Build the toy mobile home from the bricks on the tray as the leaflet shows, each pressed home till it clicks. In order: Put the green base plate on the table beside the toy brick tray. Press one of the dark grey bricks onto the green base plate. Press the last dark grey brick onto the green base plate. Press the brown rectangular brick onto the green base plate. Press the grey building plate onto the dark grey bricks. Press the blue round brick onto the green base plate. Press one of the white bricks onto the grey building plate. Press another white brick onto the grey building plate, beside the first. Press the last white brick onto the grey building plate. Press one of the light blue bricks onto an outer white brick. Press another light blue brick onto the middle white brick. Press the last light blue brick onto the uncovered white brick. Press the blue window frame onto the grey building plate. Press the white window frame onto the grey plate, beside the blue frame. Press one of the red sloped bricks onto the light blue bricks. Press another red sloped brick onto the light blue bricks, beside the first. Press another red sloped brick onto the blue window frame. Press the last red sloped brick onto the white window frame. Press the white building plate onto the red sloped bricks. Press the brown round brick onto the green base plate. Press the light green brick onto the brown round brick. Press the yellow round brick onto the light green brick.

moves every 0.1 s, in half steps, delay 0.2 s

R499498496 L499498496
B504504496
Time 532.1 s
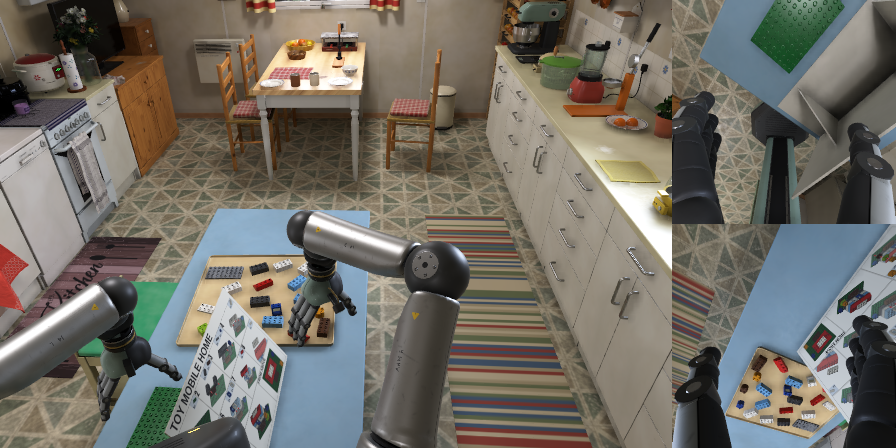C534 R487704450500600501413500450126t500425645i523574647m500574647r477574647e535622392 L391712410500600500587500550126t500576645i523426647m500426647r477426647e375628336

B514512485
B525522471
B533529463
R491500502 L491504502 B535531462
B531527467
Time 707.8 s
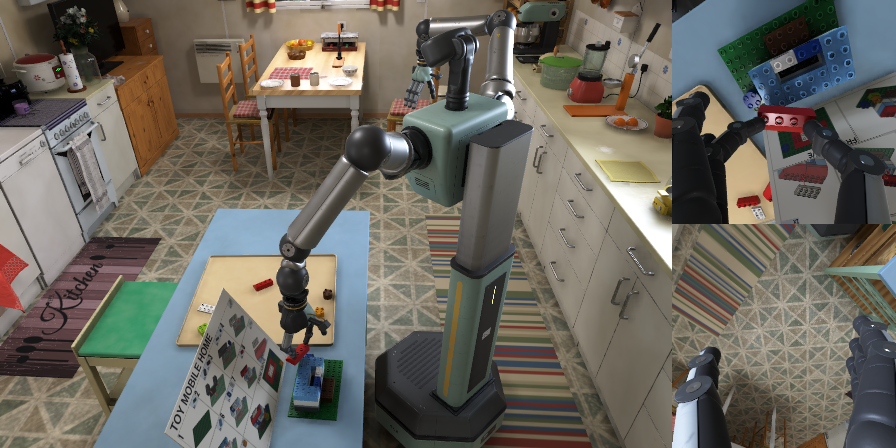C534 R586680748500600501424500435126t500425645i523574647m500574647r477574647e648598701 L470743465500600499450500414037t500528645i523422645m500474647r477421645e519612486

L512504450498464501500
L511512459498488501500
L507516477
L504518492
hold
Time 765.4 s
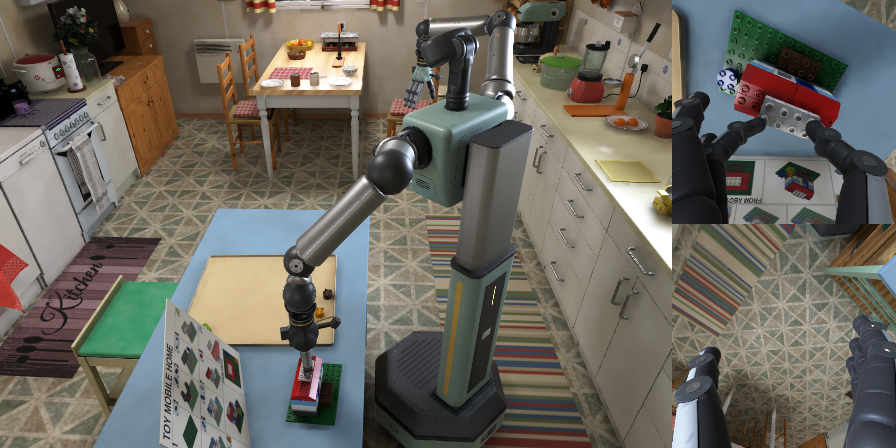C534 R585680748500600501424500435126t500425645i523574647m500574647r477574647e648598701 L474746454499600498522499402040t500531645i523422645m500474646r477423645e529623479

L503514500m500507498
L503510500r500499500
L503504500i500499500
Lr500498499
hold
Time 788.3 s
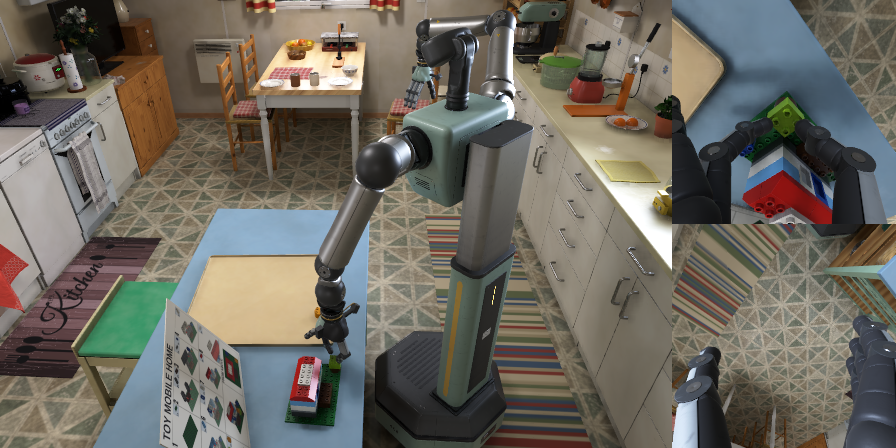C534 R586680748500600501424500435126t500425645i523574647m500574647r477574647e648598701 L492762476502600500563499423023t500521645i523401632m500480647r477400632e523620481

L504480502
L502462509t500501500m500499500
L494456535500502500500t500503500m500497500e474464525
L488460566e462464530
L482476590501504502500
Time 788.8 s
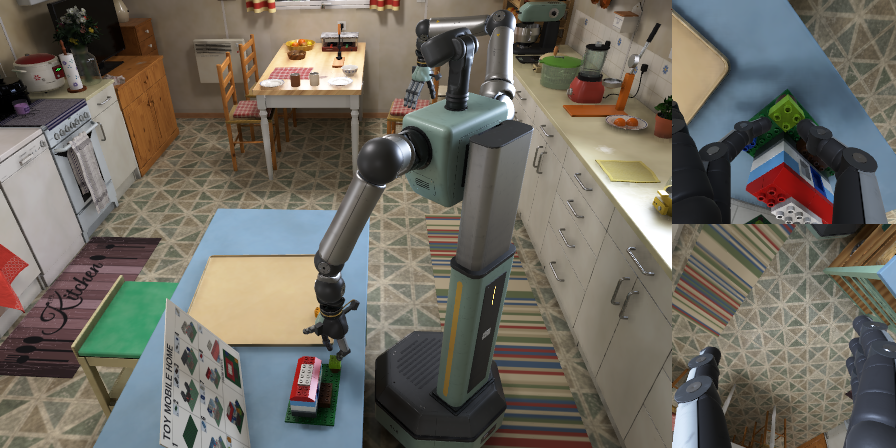C534 R585680748500600501424501435126t500425645i523574647m500574647r477574647e648598701 L492758476502600500563499423026t500522645i523400631m500479647r477397629e525617482

L478488601
L478498604501504502500
L479504606501504502500
L479506606501504502500
L479508603501504502500
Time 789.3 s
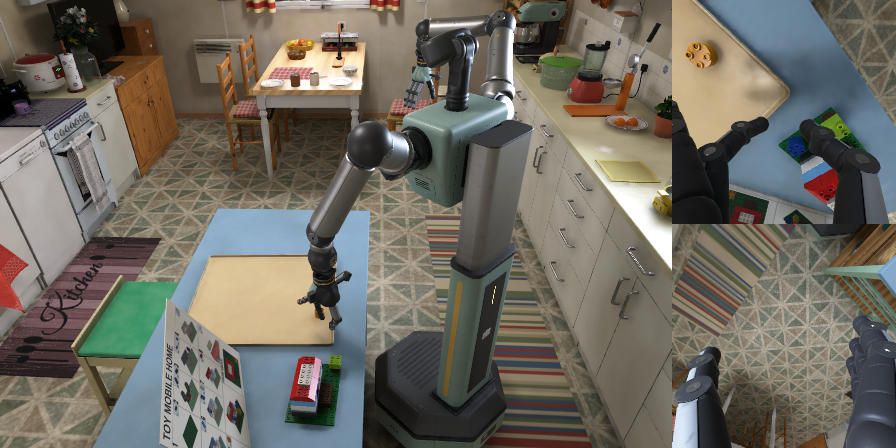C534 R585680748500600501424501435126t500425645i523574647m500574647r477574647e648598700 L485752504501600500560500420031t500525645i523400631m500477647r477397629e515612488

L482514590500504500500
L487520571
L492528547
L497530522
L502518506
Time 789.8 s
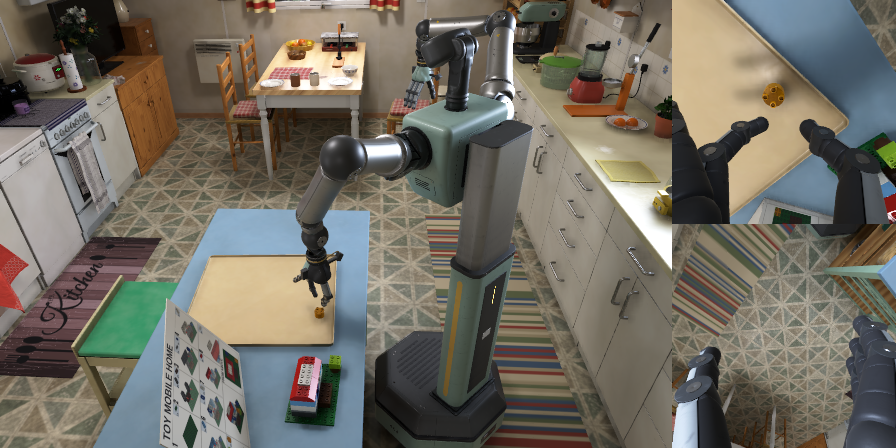C534 R585680748500600501424500435126t500425645i523574647m500574647r477574647e648598700 L480755527501600500558500419031t500525645i523400631m500477647r477397629e502620489

hold
hold
hold
L503518498
L502532496501498502500e474538503
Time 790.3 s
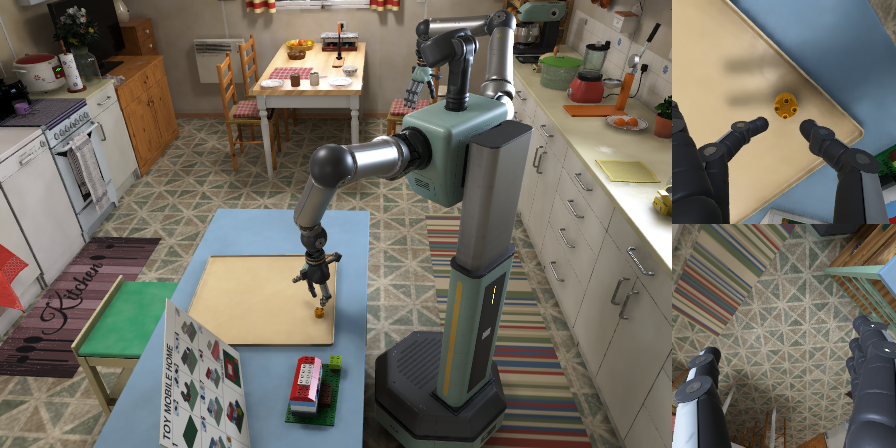C534 R586680748500600501424500435126t500425645i523574647m500574647r477574647e648598700 L479759530501600500558500419031t500525645i523400631m500477647r477397629e498624490

L500536497
L500534497
L505528496498500501500
L504518499
L503508500
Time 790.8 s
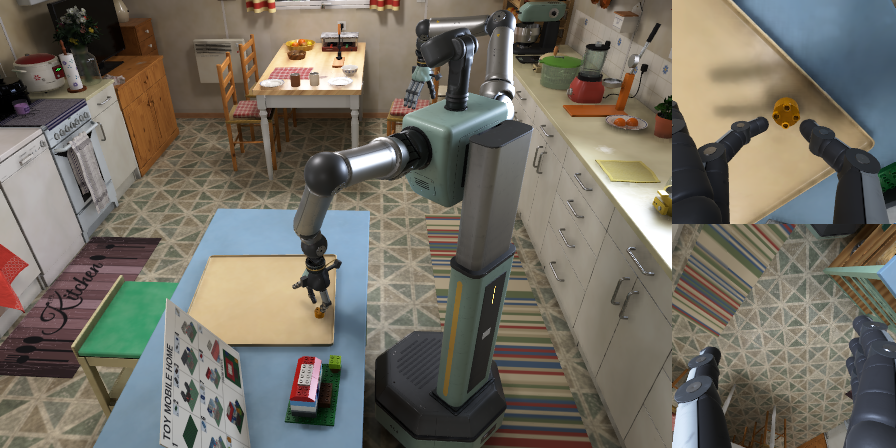C534 R585680748500600501424501435126t500425645i523574647m500574647r477574647e648598701 L478766529500600501559501419031t500525645i523400631m500477647r477397629e494629490

hold
hold
Lt500496500i500498498m500504500
Lt500492500m500508500
Lt500489500m500511500
Lt500496499m500503499
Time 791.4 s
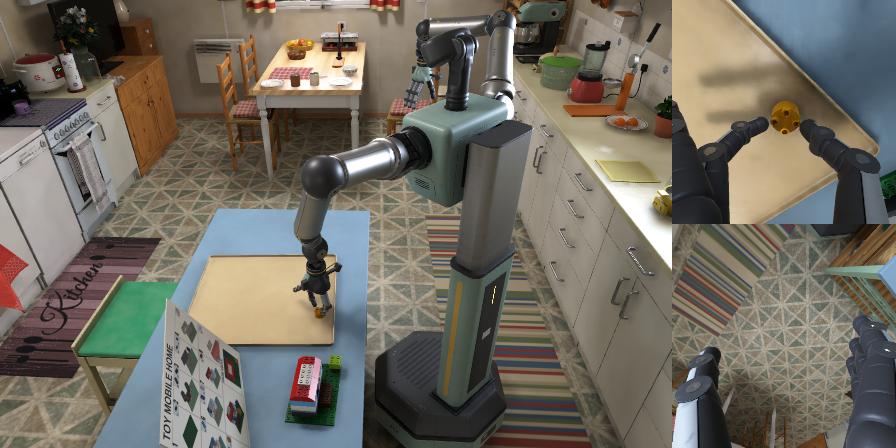C534 R586680748500600501424500435126t500425645i523574647m500574647r477574647e648598701 L479769529500600500559500419030t500525645i523400631m500477647r477397629e492631491

Lt500495497i500499499m500508496r500501501
Lt500496497i500501500r500503503
Lt500493498i500501501m500510497r500504504
Lt500494499i500501501m500510498r500505504
Lt500494499i500501501m500510497r500505504
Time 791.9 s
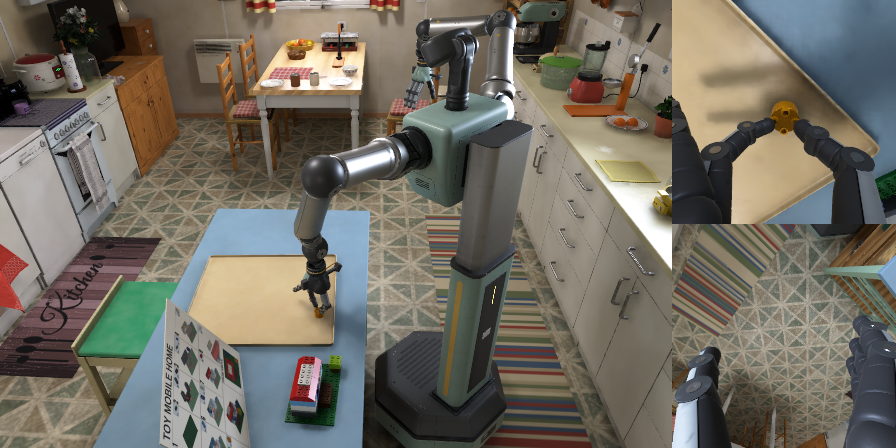C534 R586680748500600501424500435126t500425645i523574647m500574647r477574647e648598701 L479769529500600500559501419017t500518644i523402633m500484645r477398630e492631491

Li500502501m500512496r500504503
Lt500493498i500503502m500513495
L505494496i500503502m500514494r500501500
L505474493t500492497i500506504m500516494
L508454478500498500500t500490496i500507504m500516493r500501500
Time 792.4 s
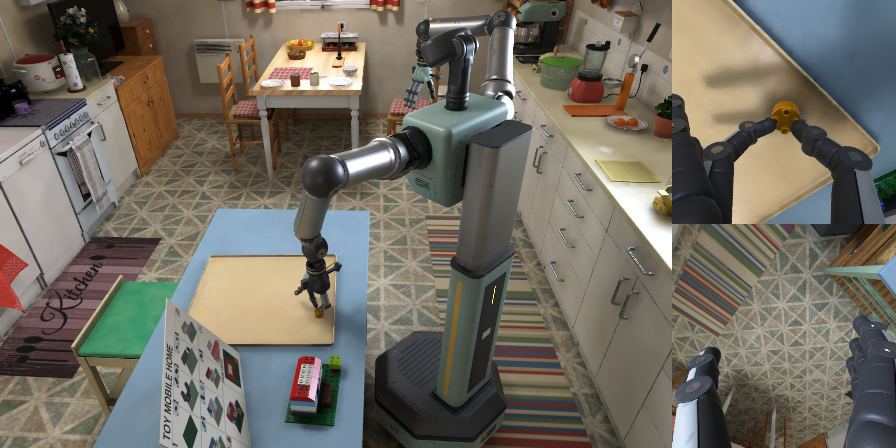C534 R586680748500600501424500435126t500425645i523574647m500574647r477574647e648598701 L478768529500600500559500419014t500516644i523406636m500485646r477408638e493630491

L517444451t500490496i500507504
L523446426500498500500i500507504m500515494r500499499
L528458406500498500500i500507504e564450490
L528468396500496500500e561462493
L527474389i500506503
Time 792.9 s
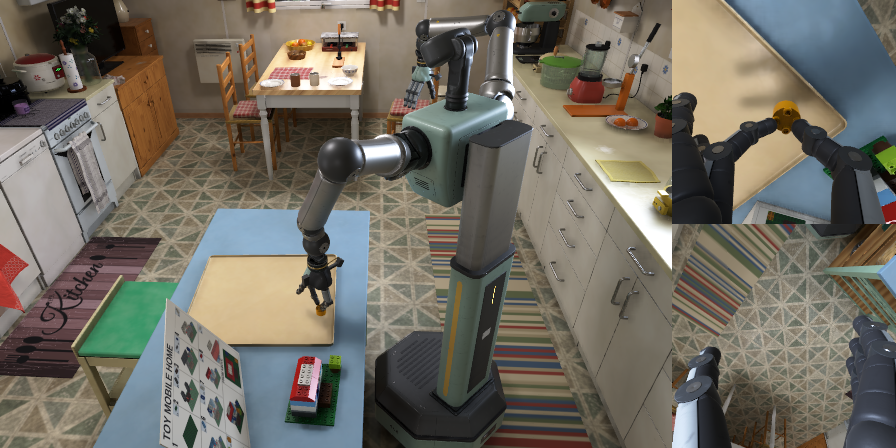C534 R586680748500600501424500435126t500425645i523574647m500574647r477574647e648598700 L481757519500600500560500420014t500517644i523414641m500485646r477414642e505618489

L529478388498498501500
L530482392498496501500e519478508
L529488401e482480519
L526494411500498500500e459488519
L519506437e465508504
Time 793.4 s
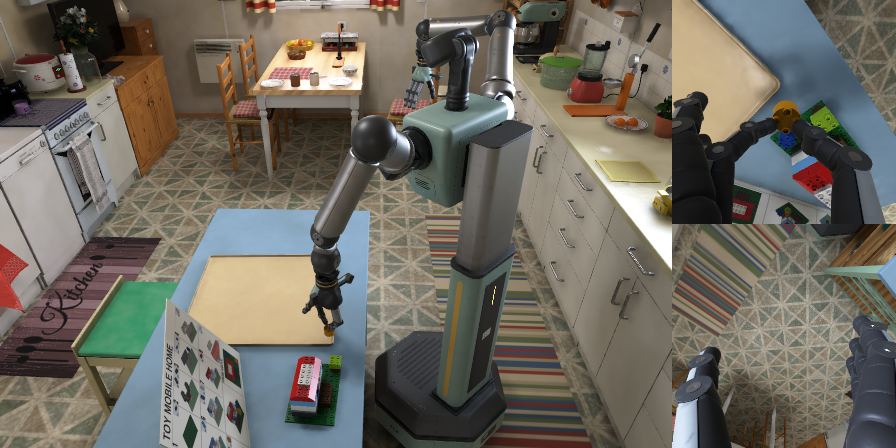C534 R586680748500600501424500435126t500425645i523574647m500574647r477574647e648598701 L488749490499600500563500422014t500517644i523421645m500485646r477416643e522607489

L511522463
L506522482
L505512493
hold
hold
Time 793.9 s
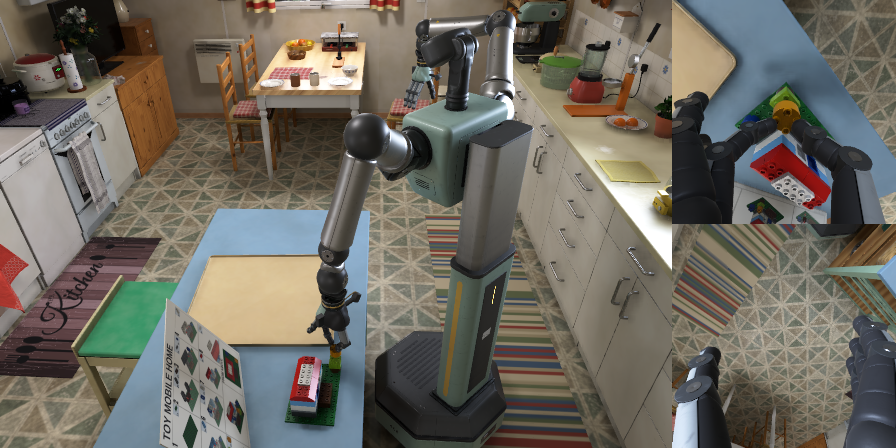C534 R585680748500600501424501435126t500425645i523574647m500574647r477574647e648598701 L492752475499600500563501422014t500517644i523421645m500485646r477416643e517607490

hold
L501506502496502498500
L497514502495502497500
L497518502498502497500
L500516500
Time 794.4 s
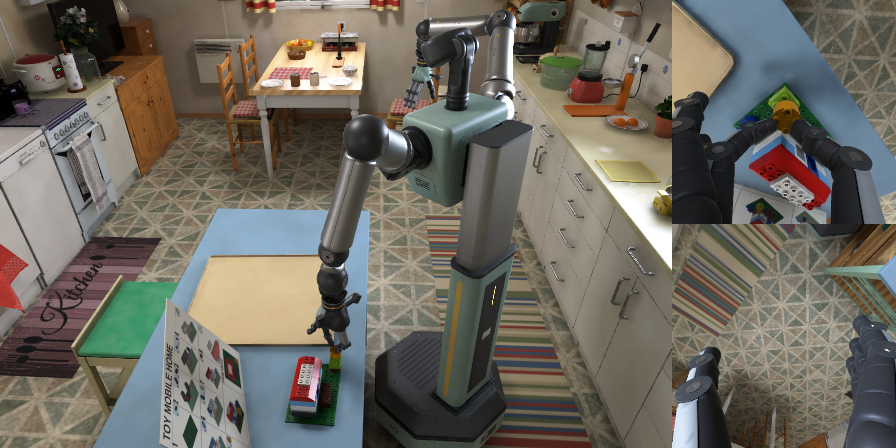C534 R586680748500600501424500435126t500425645i523574647m500574647r477574647e648598701 L492752475500600499563499422014t500517644i523421645m500485646r477416643e516608490

L504514499
L506514501
hold
hold
hold
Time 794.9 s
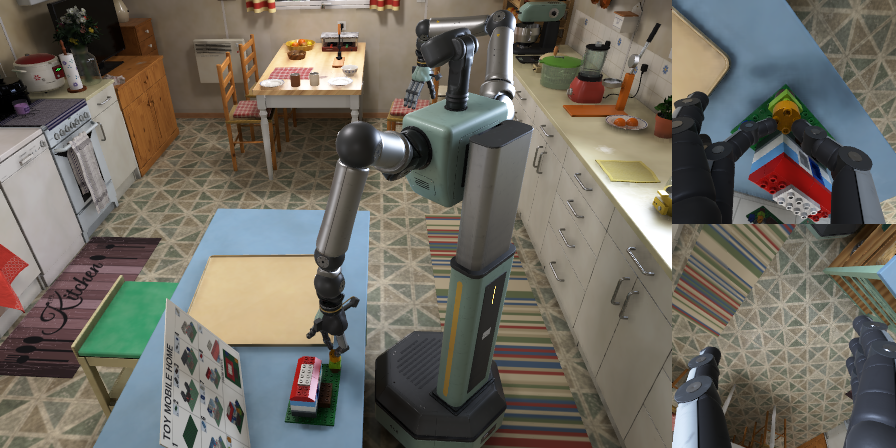C534 R585680748500600501424500435126t500425645i523574647m500574647r477574647e648598701 L491757476501600498562497422014t500517644i523421645m500485646r477416643e513611489

L503506500
L504512499
L503518500
L504522502
L504518502
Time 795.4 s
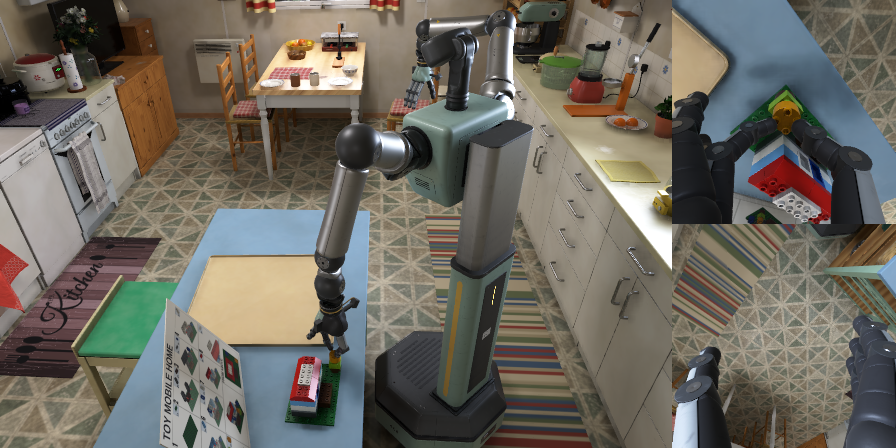C534 R586680748500600501424500435126t500425645i523574647m500574647r477574647e648598701 L491757476501600497562497422014t500517644i523421645m500485646r477416643e513612489

L504518502
hold
hold
L503506500
L504496499t500490497i500501500m500514495r500495497
L504496499t500494498i500495497m500509497r500492495
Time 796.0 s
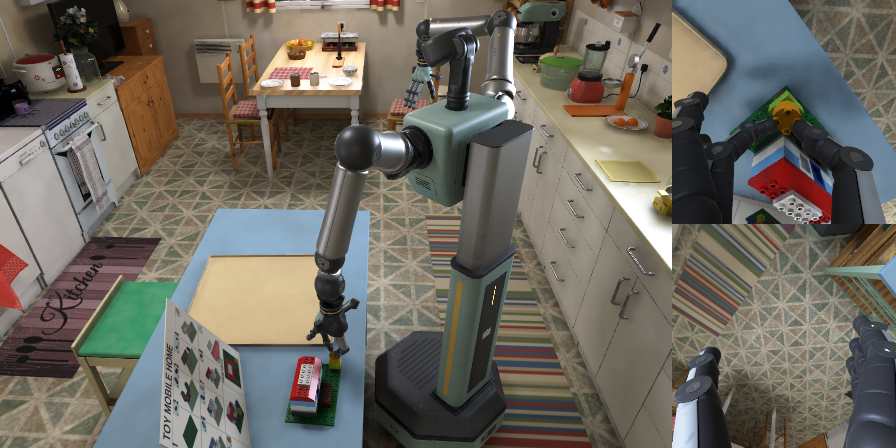C534 R586680748500600501424500435126t500425645i523574647m500574647r477574647e648598701 L491758476501600497562497422014t500518644i523421645m500486645r477416643e512613488

Lt500500499i500486492m500500499r500486490
Lt500505501i500481489m500494501r500490493
Li500483489m500493501r500488490
Lt500505501i500487490
hold
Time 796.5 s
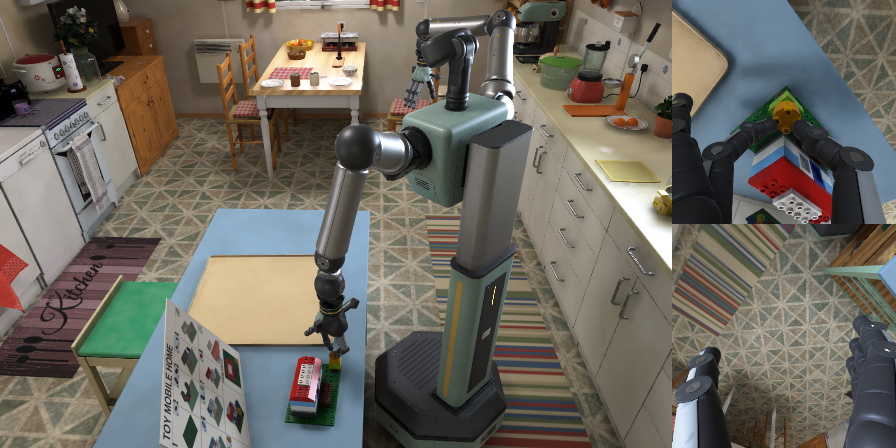C534 R586680748500600501424500435126t500425645i523574647m500574647r477574647e648598701 L491757476501600498562497422017t500519644i523407637m500484646r477405635e513612489

Lm500499500
L503496500
L500480503
L489464506
L464464519496498501500
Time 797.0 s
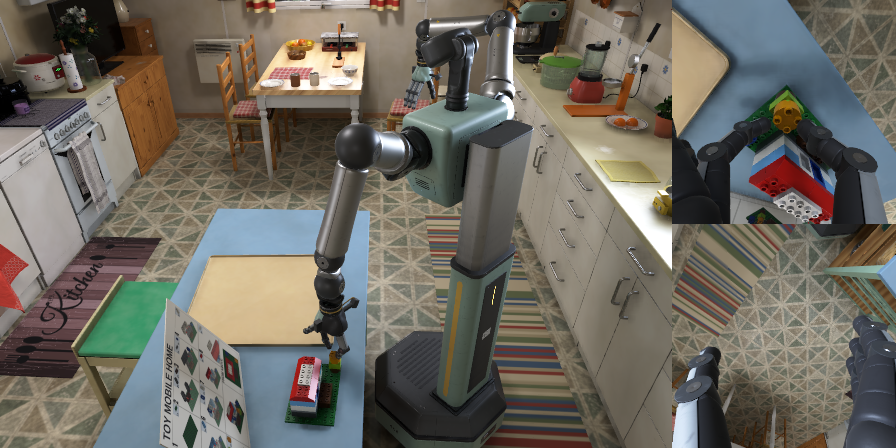C534 R585680748500600501424501435126t500425645i523574647m500574647r477574647e648598701 L491756476501600498562497422026t500522645i523398629m500479647r477401632e513612489

L438472531490494503500t500501500m500498500r500496496
L423488541483490508500t500505500m500495500
L421500542479488509500t500508500m500492500
L421506542476488509500t500511500m500489500
L421506542476488509500t500512500m500488500
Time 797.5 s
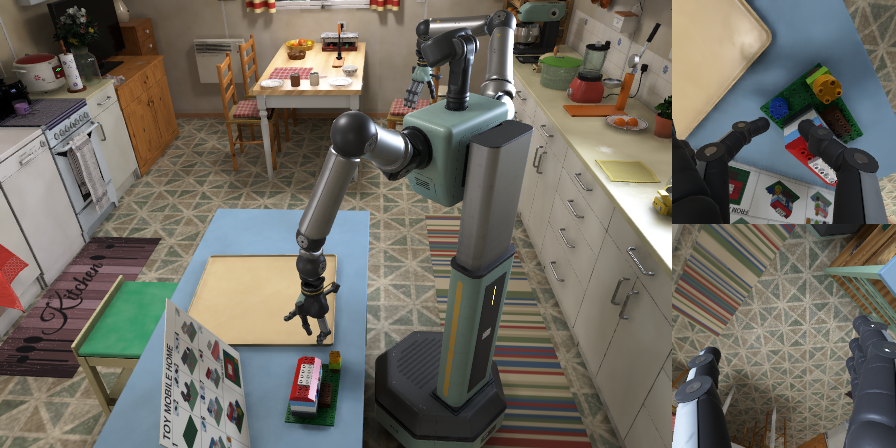C534 R586680748500600501424501435126t500425645i523574647m500574647r477574647e648598701 L476750483498599488567492426030t500524645i523397629m500477647r477401632e510607493

L419506539476486509500t500511500m500489500
L416506533476486511500m500493500
L413508523476488511500
L413510513476488509500
L413510503476486509500
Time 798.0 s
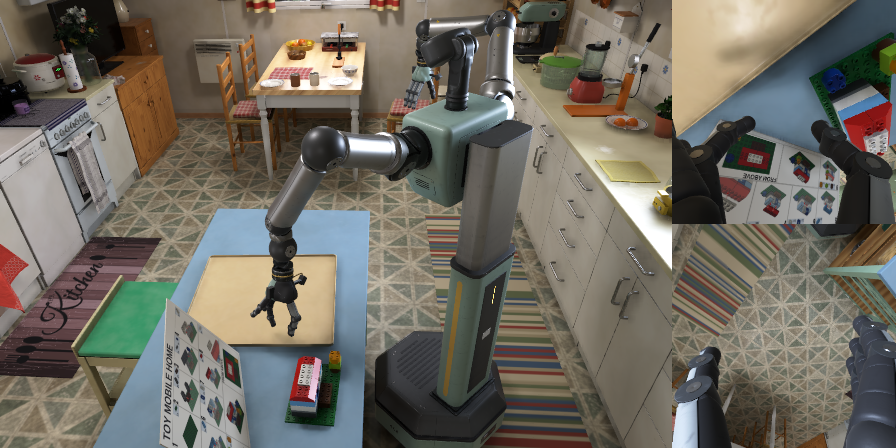C534 R585680748500600501424500435126t500425645i523574647m500574647r477574647e648598701 L452751493492594466576483438058t500538645i523397629m500463647r477401632e494616497

L412510495475486510500
L413510493475488510500
L413510493475488510500
L417510489476488509500
L427508489479490509500
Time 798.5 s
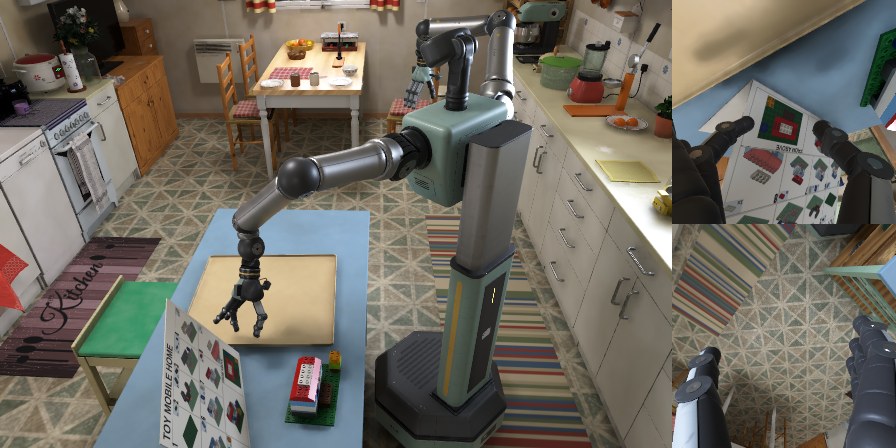C534 R585680748500600501424500435126t500425645i523574647m500574647r477574647e648598701 L426754492491583444585477453060t500539645i523397629m500462647r477401632e478637502

L444506491487496506500
L463504491494500502500
L482500494
hold
hold
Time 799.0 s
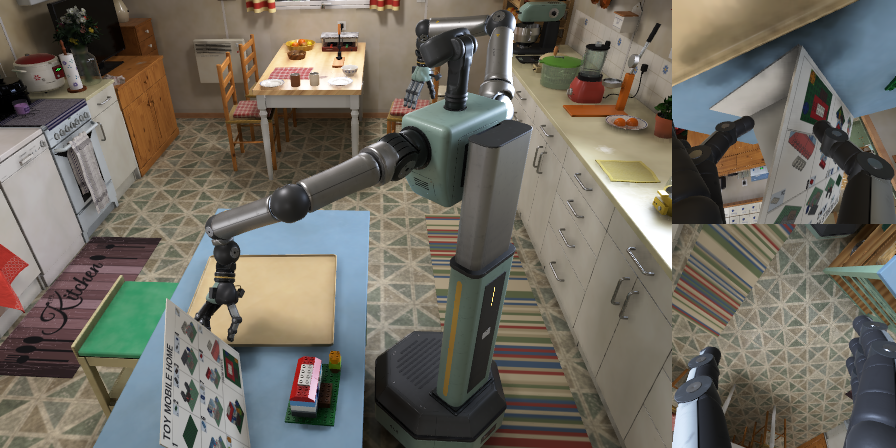C534 R585680748500600501424500435126t500425645i523574647m500574647r477574647e648598700 L409756490492575434589476461060t500539645i523397629m500462647r477401632e470658509

hold
L507506474
L515512448498500501500
L517514438
L518514442
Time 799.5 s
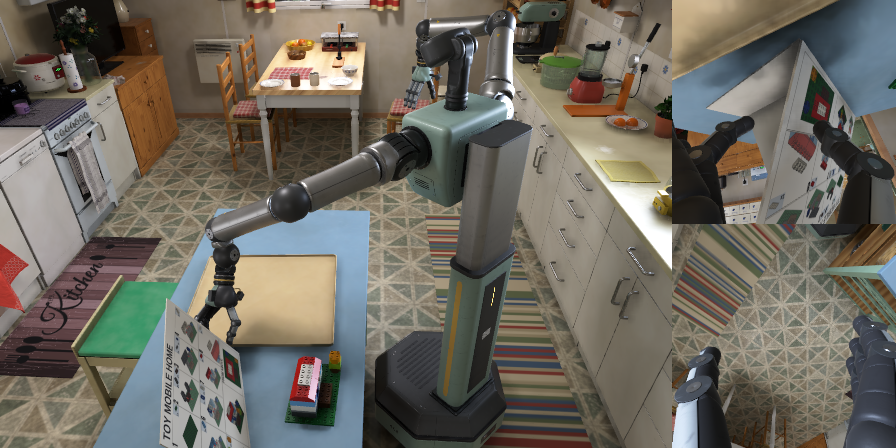C534 R585680748500600501424500435126t500425645i523574647m500574647r477574647e648598700 L410757486491575434589476461060t500539645i523397629m500462647r477401632e470658509

L522506467
L526500495
L528498506500502503500
L532498505498504501500r500494495
L535498503500508500500r500496496
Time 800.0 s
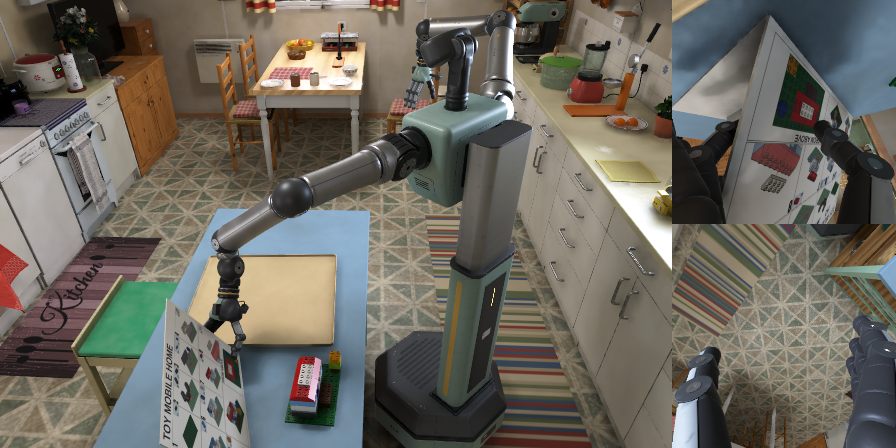C534 R585680748500600501424500435126t500425645i523574647m500574647r477574647e648598700 L415759477491574434589476461060t500539645i523397629m500462647r477401632e472653506

L538500503502510499500r500496496
L538498503501510502500
L541498503501512502500
L545498502500512500500
L547498501500512500500
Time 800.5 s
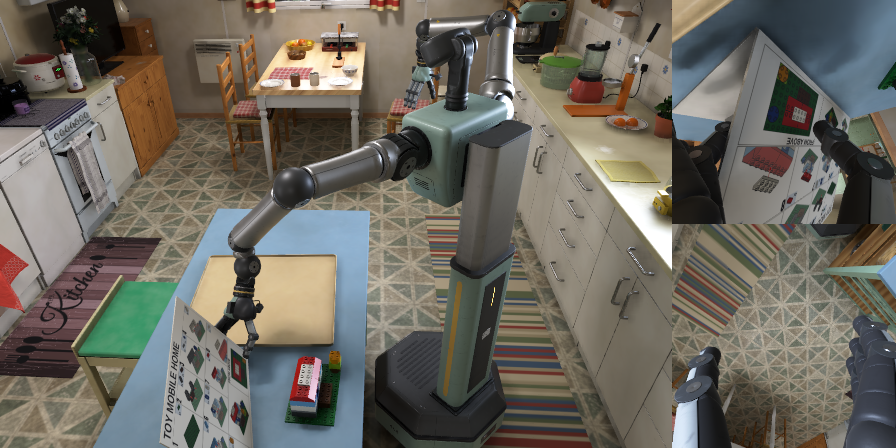C534 R585680748500600501424501435126t500425645i523574647m500574647r477574647e648598700 L424759479485574435585476454060t500539645i523397629m500462647r477400631e474645505

L547500498500512500500
L549500497500512500500m500501500
L546500497500512500500e506494495
L543498497500512500500
L540498496500512500500
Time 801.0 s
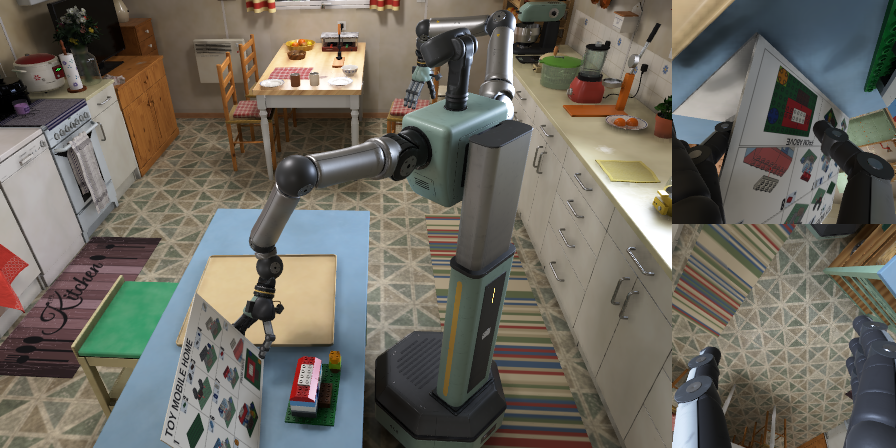C534 R585680748500600501424500435126t500425645i523574647m500574647r477574647e648598701 L435759479478574437579476444060t500539645i523397629m500462647r477400631e476637504

L539500495500510500500
L533500497500508500500
L528500496500508500500
L525500496500506500500
L520500497500504500500
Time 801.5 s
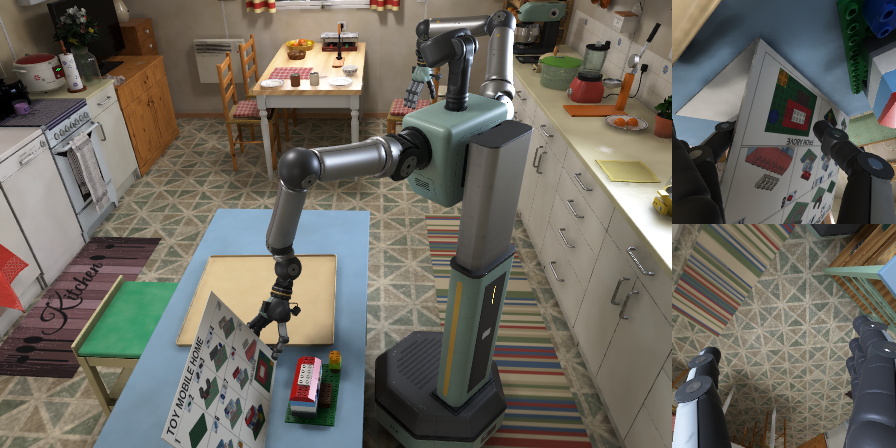C534 R586680748500600501424500435126t500425645i523574647m500574647r477574647e648598700 L444759478472574439574476437060t500539645i523397629m500462647r477400631e478632503

hold
hold
hold
L492498503
L484496512m500501500
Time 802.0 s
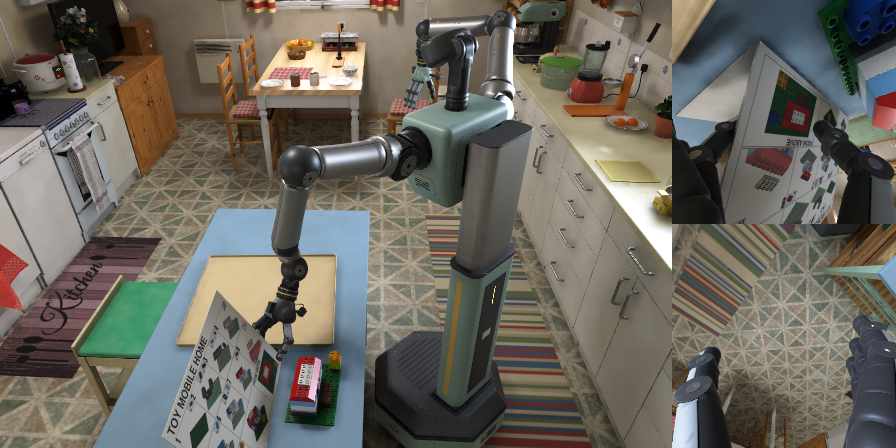C534 R585680748500600501424500435126t500425645i523574647m500574647r477574647e648598700 L447759478471574440572476435060t500539645i523397629m500462647r477400631e479630504

L488494530
L494492548
L503486562
L505480575t500502500m500498500
L507472583t500505500m500495500
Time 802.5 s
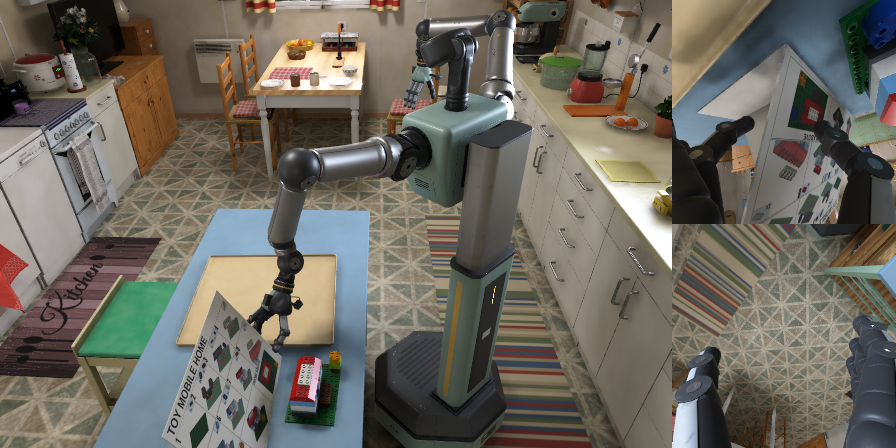C534 R585680748500600501424501435126t500425645i523574647m500574647r477574647e648598700 L444757486471574440572476435060t500539645i523397629m500462647r477400631e478632503

L509468579
L507474558500500500500m500496500
L506484536
L505490526e486526508
L507490525e484524512
